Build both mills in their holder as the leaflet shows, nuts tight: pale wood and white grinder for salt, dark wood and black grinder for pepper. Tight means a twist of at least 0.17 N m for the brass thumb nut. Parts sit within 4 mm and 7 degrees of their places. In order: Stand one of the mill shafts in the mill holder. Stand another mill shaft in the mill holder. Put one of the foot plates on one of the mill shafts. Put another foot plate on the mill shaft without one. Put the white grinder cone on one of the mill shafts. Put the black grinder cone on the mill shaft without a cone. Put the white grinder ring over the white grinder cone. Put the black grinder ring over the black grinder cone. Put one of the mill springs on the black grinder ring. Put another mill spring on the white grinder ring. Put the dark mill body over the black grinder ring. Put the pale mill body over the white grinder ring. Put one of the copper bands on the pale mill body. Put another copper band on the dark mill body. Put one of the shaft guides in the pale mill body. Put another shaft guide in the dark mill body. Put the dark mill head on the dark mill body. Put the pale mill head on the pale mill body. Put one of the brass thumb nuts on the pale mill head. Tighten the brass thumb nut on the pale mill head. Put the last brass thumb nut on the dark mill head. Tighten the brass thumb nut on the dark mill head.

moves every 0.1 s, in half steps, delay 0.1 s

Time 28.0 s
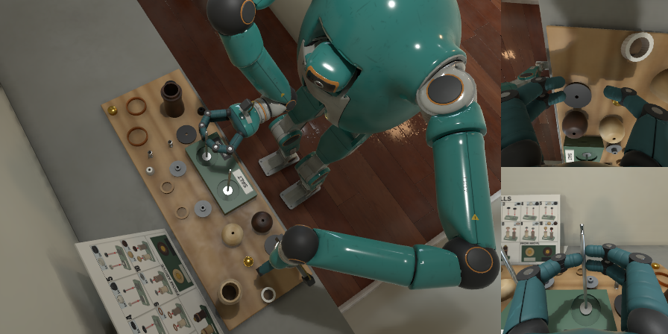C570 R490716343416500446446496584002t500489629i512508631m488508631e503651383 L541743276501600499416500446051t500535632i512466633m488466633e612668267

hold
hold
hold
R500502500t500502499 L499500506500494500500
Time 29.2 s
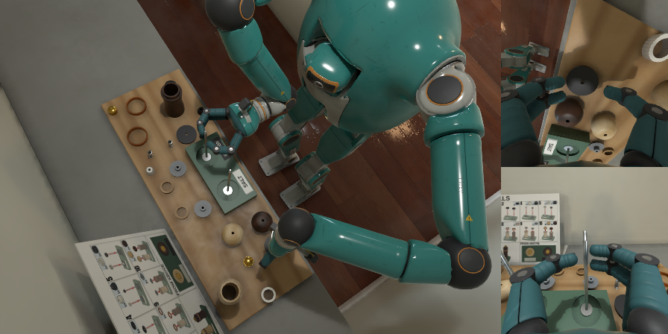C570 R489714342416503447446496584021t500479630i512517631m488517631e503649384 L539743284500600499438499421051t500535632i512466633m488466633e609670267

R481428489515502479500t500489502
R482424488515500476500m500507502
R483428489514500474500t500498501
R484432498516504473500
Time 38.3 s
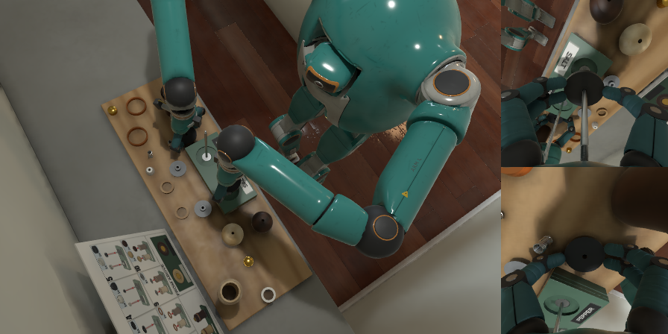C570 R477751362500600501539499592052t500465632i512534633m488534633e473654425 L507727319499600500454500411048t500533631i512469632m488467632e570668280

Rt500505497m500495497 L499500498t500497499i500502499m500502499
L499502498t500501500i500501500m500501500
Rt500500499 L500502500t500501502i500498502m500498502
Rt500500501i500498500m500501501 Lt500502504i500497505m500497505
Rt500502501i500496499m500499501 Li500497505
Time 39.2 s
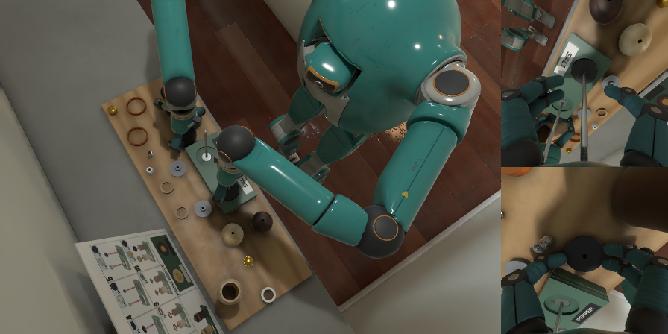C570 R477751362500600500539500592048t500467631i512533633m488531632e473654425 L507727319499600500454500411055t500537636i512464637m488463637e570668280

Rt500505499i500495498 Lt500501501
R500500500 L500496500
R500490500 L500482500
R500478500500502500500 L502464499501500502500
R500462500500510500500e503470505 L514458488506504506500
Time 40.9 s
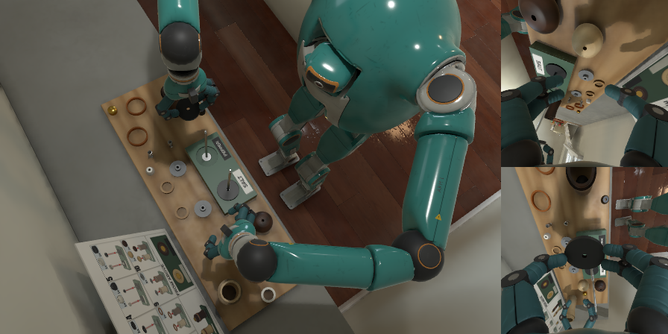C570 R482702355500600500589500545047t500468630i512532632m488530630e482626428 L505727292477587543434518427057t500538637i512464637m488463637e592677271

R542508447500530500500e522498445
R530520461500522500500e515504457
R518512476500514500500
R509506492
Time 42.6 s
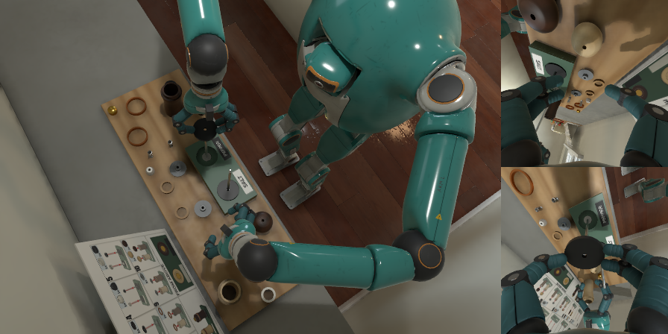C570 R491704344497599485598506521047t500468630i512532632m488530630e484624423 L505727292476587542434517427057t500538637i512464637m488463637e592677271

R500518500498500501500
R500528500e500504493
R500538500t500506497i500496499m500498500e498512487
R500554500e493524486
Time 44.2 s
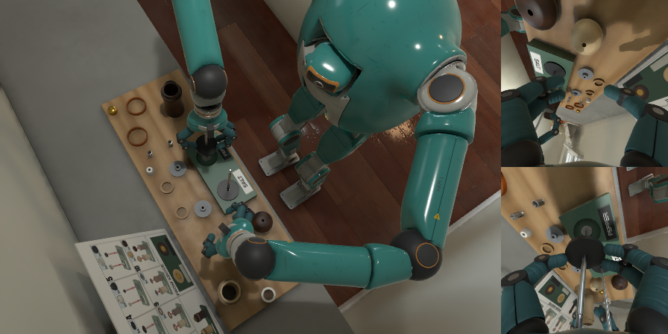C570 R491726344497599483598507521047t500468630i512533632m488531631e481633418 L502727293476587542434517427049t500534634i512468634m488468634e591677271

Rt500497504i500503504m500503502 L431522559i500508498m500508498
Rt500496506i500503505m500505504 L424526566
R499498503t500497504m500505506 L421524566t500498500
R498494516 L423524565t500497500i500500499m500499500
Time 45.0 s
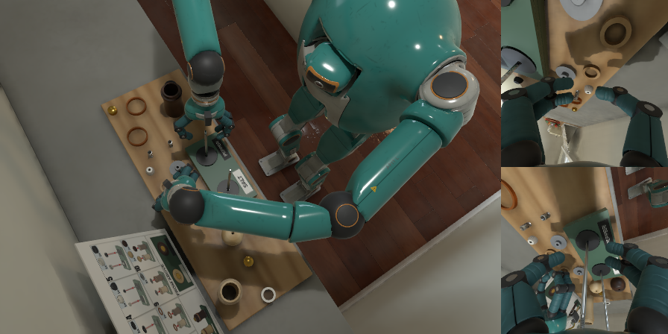C570 R489724352497598483598507521057t500463635i512537637m488537637e480631425 L470738320476587543434518427028t500523629i512478631m488478630e560683291

R508500545493522493500t500499501 L426524562
R516510540492528491500 L443520549
R521516539489532490500 L461512532
R522520538489532490500 L480506513
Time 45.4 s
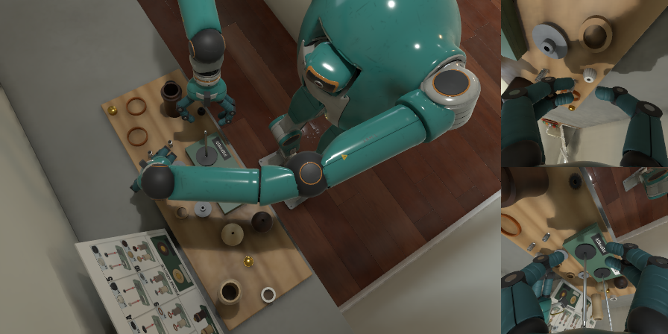C570 R491725362499597477600502503058t500462636i512537637m488537637e478628436 L456743332477587543434518427027t500523629i512478631m488478630e544682311

R520524537490530492500 L493502504
R514528536488530493500e495506529 L499500498
R509530535487532494500
R499532534487532494500
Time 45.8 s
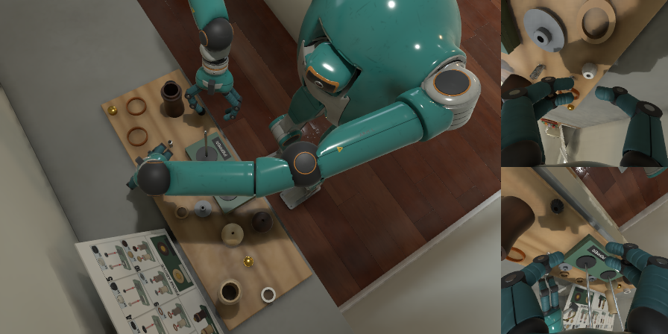C570 R495730370498595469598496480058t500462636i512537637m488537637e477629443 L454743334476587542434518427027t500523629i512478631m488478630e542682316

R490534533487532494500
R481534529485534495500
R476530525486534497500
R468528521486532497500
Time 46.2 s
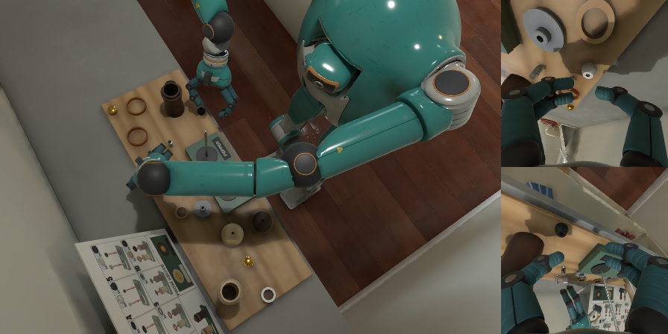C570 R492737376492592460590489457058t500462636i512537638m488537637e474638453 L454743333476587542434517427027t500523629i512478631m488478630e542682316

R468524516487530499500
R472518511490524499500
R482510505493516500500
R489504502496508501500
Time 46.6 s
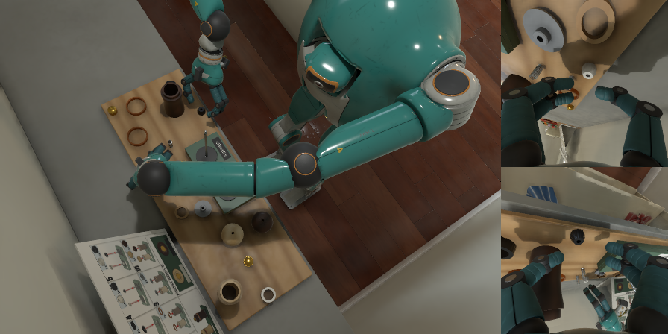C570 R486742379485588455579484441058t500462636i512537638m488537637e473647462 L454743333476587542434517427027t500523629i512478631m488478630e542682316

hold
hold
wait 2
L501518502
L499534503
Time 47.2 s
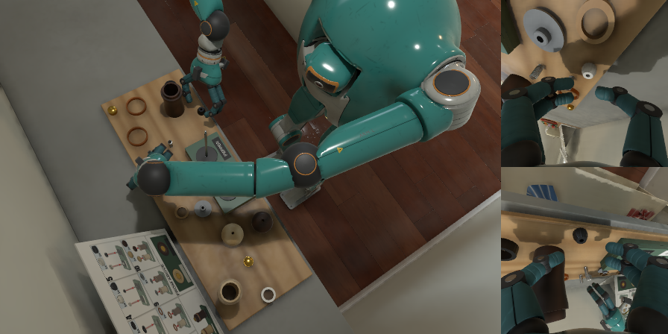C570 R485742379484587454578483440058t500462636i512537638m488537637e473648463 L454743333476587542434517427027t500523629i512478631m488478630e542682316

L499538503
R500500500 L498530501
L499518498
L500506500
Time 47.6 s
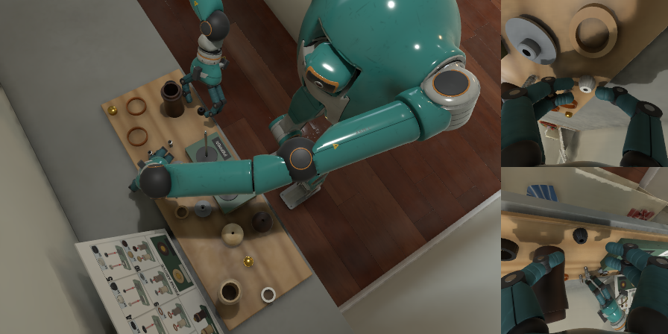C570 R485742379484588454578483440058t500462636i512537638m488537637e473648463 L454750334476587542434518427027t500523629i512478631m488478630e541685320

hold
hold
Lt500497501i500505500m500504500
L500502500500502500500t500489501i500511500m500512500
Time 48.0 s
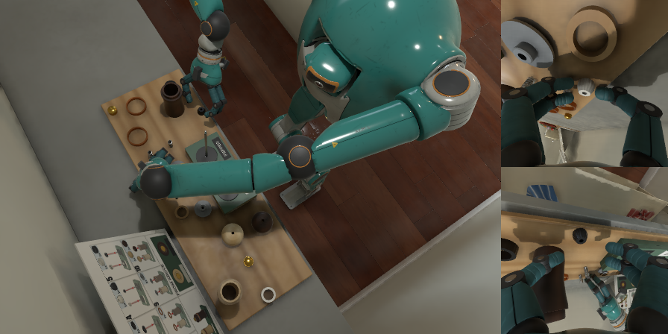C570 R485742379484588454578483440058t500462636i512537638m488537637e473648463 L454751334476587542434517427027t500523629i512479631m488478630e540685321

Lt500499500i500502499m500501500
L501502502500500500500t500497498i500503498m500502498
L501502502t500496496i500504497m500501498
Lt500497499i500502499m500502499
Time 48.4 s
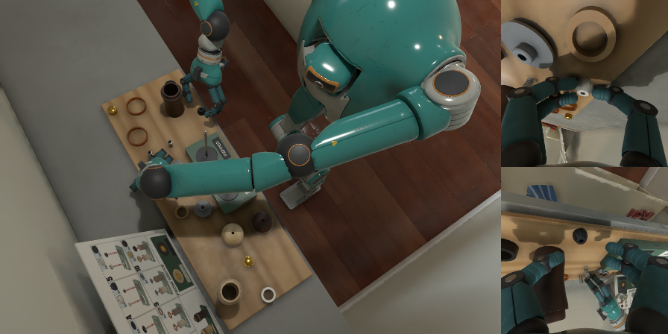C570 R485742379484588454578483440058t500462636i512537638m488537637e473648463 L454751334476587542434517427018t500519629i512483630m488483630e540685321

Lt500499500i500502500m500501500
Lt500498500i500503500
hold
Lm500501500
Li500503499
L500500500
L500490500i500504499
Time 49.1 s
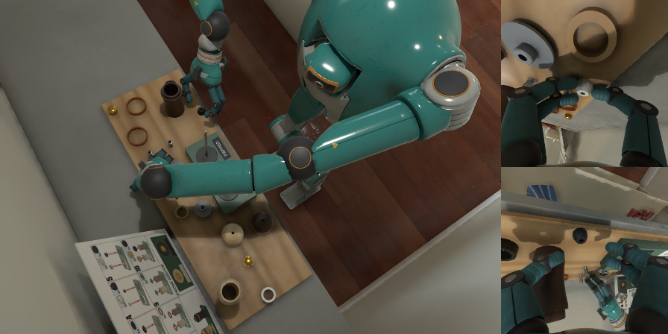C570 R485742379484588454578483440058t500462636i512537638m488537637e473648463 L454751334476587542434517427016t500518629i512483631m488485629e541685320

L500478500
L503464498
L514450496
L531434492
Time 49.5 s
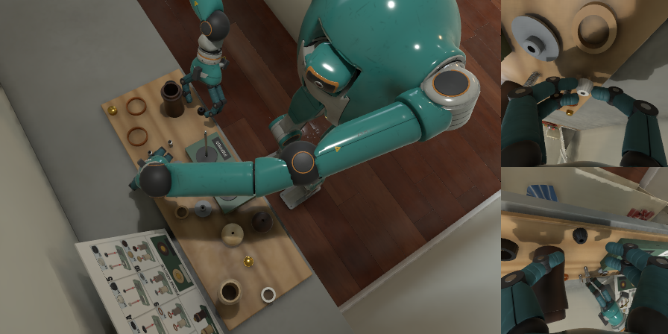C570 R485742379484588454578483440058t500462636i512537638m488537637e473648463 L455746334476587542434517427016t500518630i512484631m488486629e542684316

L545422488
L555416486t500496498i500504498m500501500
L561418484502500499500i500505498m500502500
L566420483502494499500t500495498
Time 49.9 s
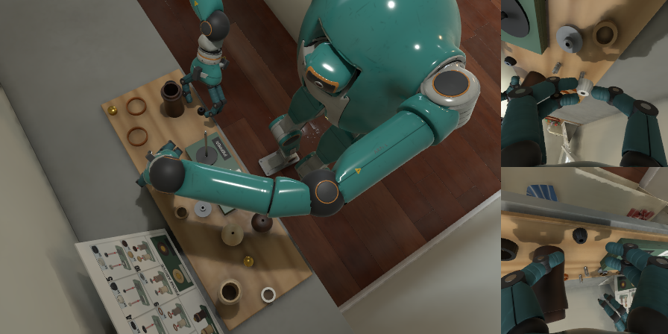C570 R485742379484587454578483440058t500462636i512537638m488537637e473648463 L463730331475588541434516427016t500518630i512484631m488486629e551678298

L569424481502488499500t500494497i500506497m500502499
L575430480502486499500i500507497
L580436479503484498500m500502499
L586442478503484498500t500494497i500508496m500502500
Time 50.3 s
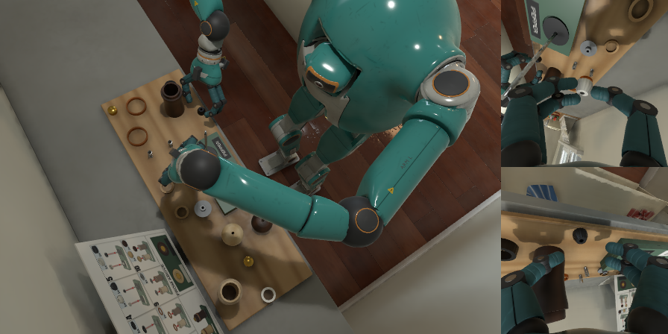C570 R485742379484587454578483440058t500462636i512537638m488537637e473648463 L478714327472588539440516422014t500517629i512483631m488488628e565671284

L587452477502484499500i500509496
L585466476502484499500t500493497
L575478480502486499500
L555490486502492499500
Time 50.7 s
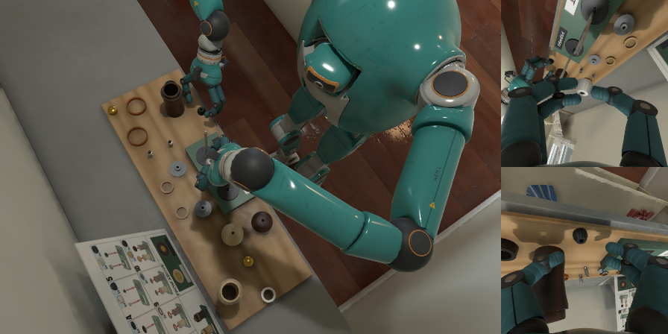C570 R485742379484587454578483440058t500462636i512537638m488537637e473648463 L497703322467587536451517415014t500517630i512483632m488489629e584665273

L535498491502496499500t500494497
L517500496502498499500t500495497i500508496
hold
Lm500501500
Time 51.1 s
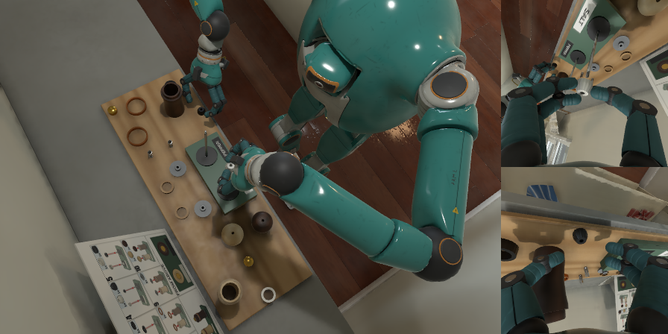C570 R485742379484588454578483440058t500462636i512537638m488537637e473648463 L506702320466587535455518412014t500517630i512483632m488489629e593664270

hold
hold
hold
hold
R500504500t500506494i500492493m500492493 L499508498
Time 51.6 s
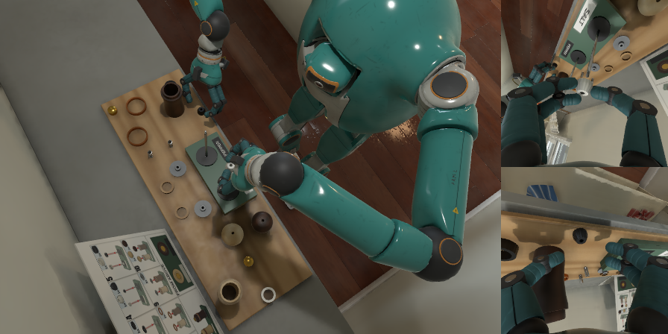C570 R485742379484588454578483440058t500462636i512537638m488537637e473648463 L506702320466587535455518413014t500517630i512483632m488489629e593664270

R502508499t500512493i500488493m500488493 L498516497499498503500
R502514499m500489494 L499520498
R502518499i500492498m500492498 L501520497
R502522499 L500524500
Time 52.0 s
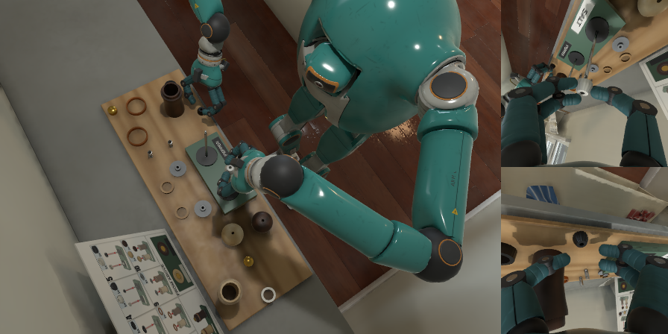C570 R486744379484588455578483440036t500473630i512526631m488526631e472650463 L506705320464587535455517412014t500517630i512483632m488489629e593665270

R500524500t500502500 L500530500
R500520500t500503500i500500499m500501500 L500548500
R500514500i500499500m500499500 L500568500
R500510500 L500578500
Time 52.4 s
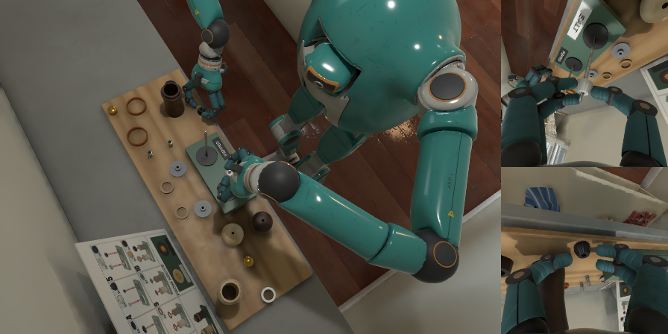C570 R486749379484588454578483440030t500476629i512522630m488523630e471654462 L506714320465587535455517412014t500517630i512483632m488489629e594668270

R500508500 L500580500
L500580500
R500502500 L500576500
L500564500
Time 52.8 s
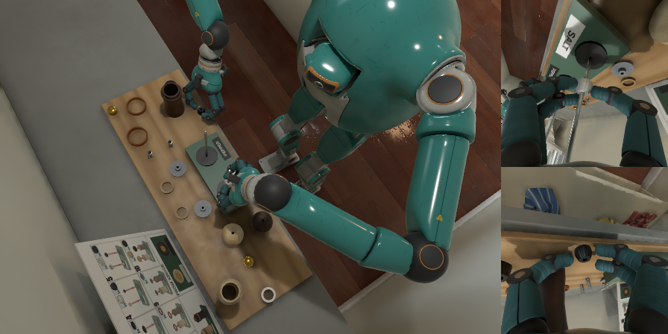C570 R486750379484588454578483440028t500477629i512522630m488522630e471655461 L506734320465587535455517412013t500517630i512483632m488489629e595679271

L500550500
L500534500
L502522499t500497498i500507497m500499500
L502512499t500497499
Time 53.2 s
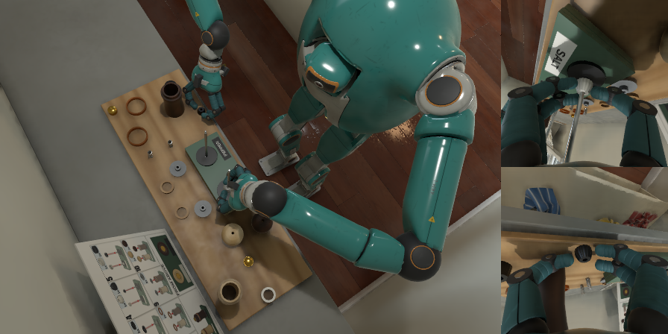C570 R486750379484588454578483440028t500477629i512522630m488522630e471655461 L506742320465587535455517412013t500517630i512483632m488489629e595684271

L500504500
Rt500500501 Li500506497m500499501
hold
Rt500503500i500496500m500496500 L500500500t500498499i500504498
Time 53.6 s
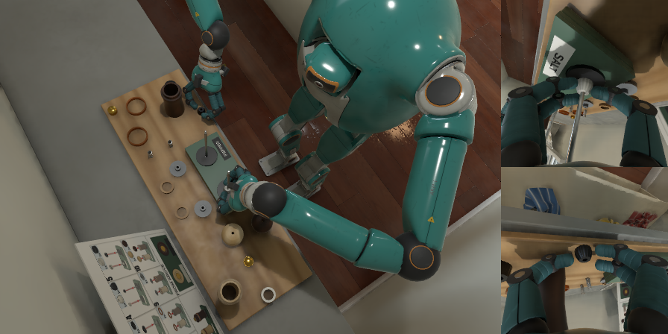C570 R486750379484588454578483440028t500477630i512522630m488522630e471655461 L506742320465587535455517412014t500517630i512483632m488488630e595684271

Rt500511500i500489500m500489500 L500502500t500499499i500502499m500500499
Rt500502499i500499500m500499500 Lt500501500i500499500
Rt500503498i500498499m500498499 Lt500503500i500498500m500498499
Rt500503497i500497497m500499498 Lt500504500i500496500m500496500
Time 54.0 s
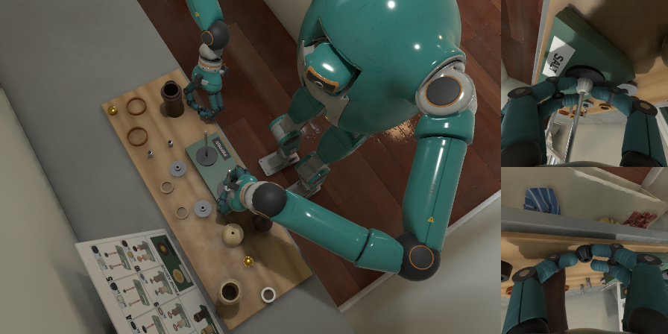C570 R486750379484588455578483440019t500482629i512518631m488517630e471655461 L506743320465587535455517412016t500518630i512483632m488488629e595684271

Rt500505498i500495498m500497499 Lt500505500i500495500m500495501
Rm500497499 Lt500505499i500495499m500492501
Rt500505498i500495498m500497499 Li500497499m500493501
Ri500494498 Lm500495501
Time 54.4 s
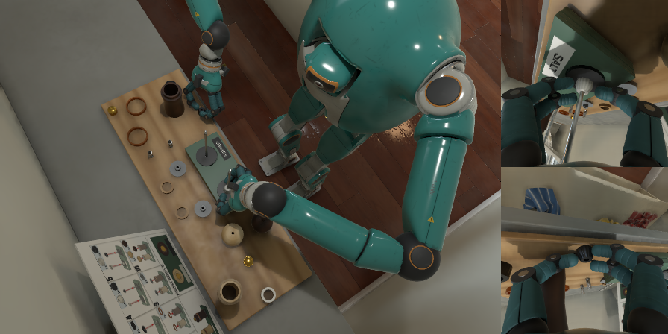C570 R486750379484588454578483440016t500483629i512518630m488514629e471655461 L506743320465587535455517412026t500523630i512478631m488481630e595684271

Rt500505498i500493498m500498500
Lt500499500
R501498497t500506497 L502500499t500503500i500497500m500496500
R501490497i500492497m500498500 L516496492t500505500i500494500m500493500
R502480499e503478501 L535490484i500495500
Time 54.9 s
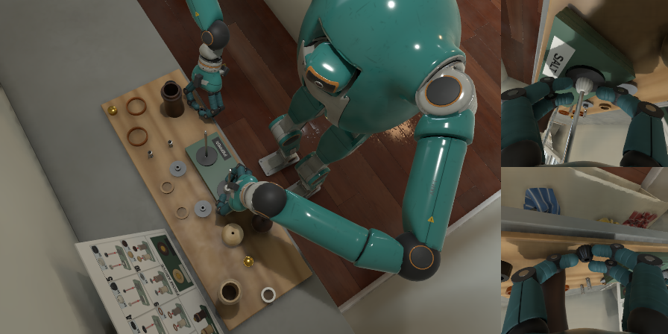C570 R486750379484588454578483440014t500484629i512518631m488512629e471654461 L506742320465587535455517412032t500525629i512476631m488477630e596684271

R504464499498492501500 L554484477500502500500
R511450498500484500500 L567482468500506500500
R524436496500474500500t500506498i500490496 L573484450498516501500
R538424489500468500500 L571486433497524499500
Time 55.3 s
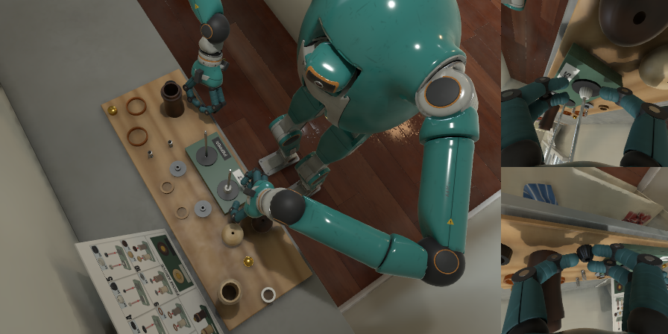C570 R487743379486587453582483445013t500484629i512518632m488511629e473648463 L517739315465587536454517413040t500529629i512472631m488472630e606679269

R548420486500466500500 L557492415497526499500
R553420479500464500500t500507496e526420488 L544498402496528501500
R555422474500462500500 L529506395497528502500
R552424466500462500500 L518508393497526502500
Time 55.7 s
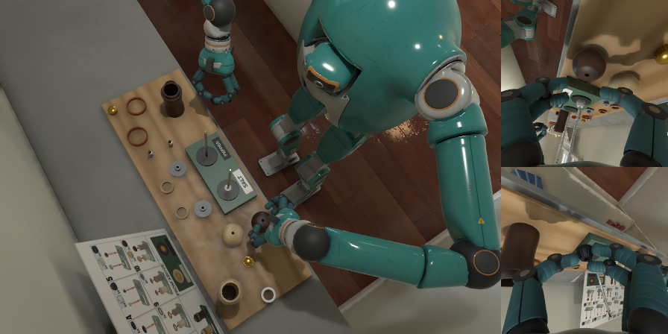C570 R497726376498587451593483467013t500484630i512518632m488510629e477632463 L530738297472588539438515423040t500529629i512472631m488471630e619674267

R545428459502464499500 L512512394497518499500
R537430450502464499500 L508512395497510499500
R519436438500464500500 L505514394
R497446430499464498500 L503514398
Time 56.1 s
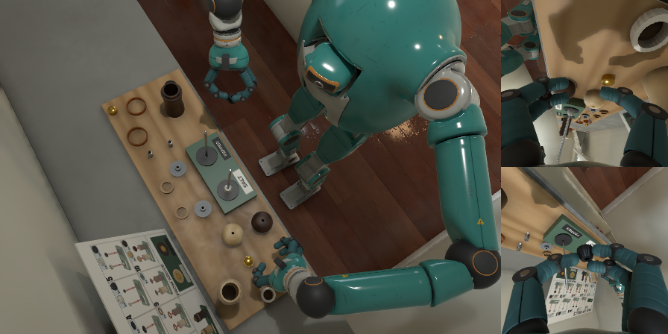C570 R508707365513587453599483497013t500484630i512518632m488510629e483619454 L534740271477588542428514432040t500529629i512472631m488471630e616676268

R470462424499462498500 L500512419
R448480427499462498500 L498508446
R438494438499466498500e474554450 L500506474
R438502449498470501500e483546452 L500502493
